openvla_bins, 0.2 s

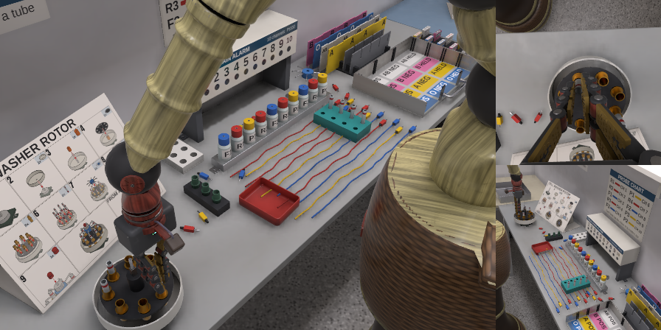R -170 213 886, 1 76 65, -68 48 -55, 9. Base. Camera 871, 0 -76 -65

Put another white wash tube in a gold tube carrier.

128 133 132 128 128 128 47 128 128 128
